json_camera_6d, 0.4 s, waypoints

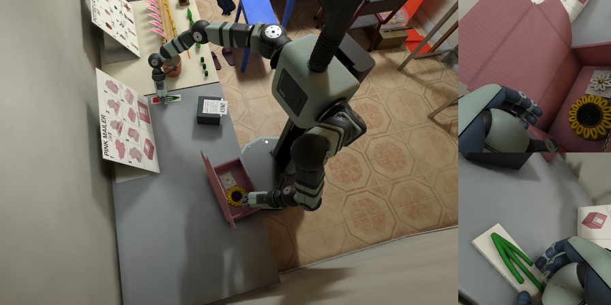R -323 -271 1381, -4 41 91, 15 91 -40, 23, tips 13 14 91, 14 62 92, 5 37 62, -8 34 55. L 88 183 1038, -13 31 94, 99 3 13, 32, tips 13 -17 105, 17 -62 105, 3 -61 106, -10 -62 102. Base. Camera 1161, 4 -41 -91
{"right": {"position": [-0.323, -0.271, 1.381], "rotation": [0.988, -0.119, 0.099, 0.149, 0.906, -0.397], "gripper": 0.023, "thumb": [0.013, 0.014, 0.091], "index": [0.014, 0.062, 0.092], "middle": [0.005, 0.037, 0.062], "ring": [-0.008, 0.034, 0.055]}, "left": {"position": [0.088, 0.183, 1.038], "rotation": [-0.012, -0.951, 0.309, 0.991, 0.029, 0.128], "gripper": 0.032, "thumb": [0.013, -0.017, 0.105], "index": [0.017, -0.062, 0.105], "middle": [0.003, -0.061, 0.106], "ring": [-0.010, -0.062, 0.102]}, "base": [0.000, 0.000, 0.000]}

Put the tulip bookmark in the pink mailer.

{"right": {"position": [-0.324, -0.276, 1.370], "rotation": [0.988, -0.119, 0.099, 0.149, 0.906, -0.397], "gripper": 0.007, "thumb": [0.014, 0.018, 0.090], "index": [0.015, 0.057, 0.091], "middle": [0.005, 0.037, 0.057], "ring": [-0.008, 0.034, 0.052]}, "left": {"position": [0.088, 0.183, 1.038], "rotation": [-0.012, -0.951, 0.309, 0.991, 0.029, 0.127], "gripper": 0.032, "thumb": [0.013, -0.017, 0.105], "index": [0.017, -0.062, 0.105], "middle": [0.003, -0.062, 0.105], "ring": [-0.010, -0.062, 0.102]}, "base": [0.000, 0.000, 0.000]}
